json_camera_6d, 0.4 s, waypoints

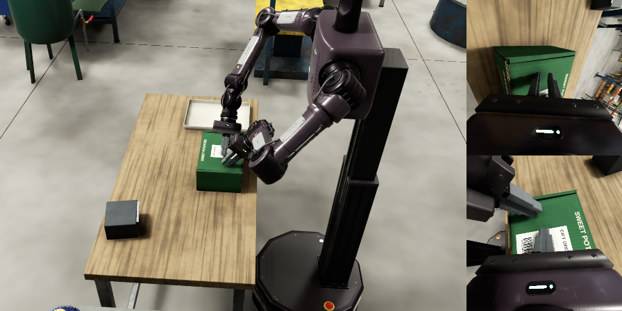R -37 -13 1894, -14 99 -8, -99 -13 8, 0. L -24 27 1846, -64 56 52, -76 -52 -38, 14. Base. Camera 1332, 3 -76 -65
{"right": {"position": [-0.037, -0.013, 1.894], "rotation": [-0.068, -0.094, -0.993, -0.988, -0.133, 0.080], "gripper": 0.000}, "left": {"position": [-0.024, 0.027, 1.846], "rotation": [-0.052, 0.642, -0.765, -0.764, -0.519, -0.383], "gripper": 0.014}, "base": [0.000, 0.000, 0.000]}

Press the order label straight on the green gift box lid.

{"right": {"position": [0.016, -0.012, 1.903], "rotation": [-0.073, -0.089, -0.993, -0.990, -0.115, 0.083], "gripper": 0.000}, "left": {"position": [-0.026, 0.033, 1.851], "rotation": [-0.051, 0.643, -0.764, -0.766, -0.516, -0.383], "gripper": 0.016}, "base": [0.000, 0.000, 0.000]}
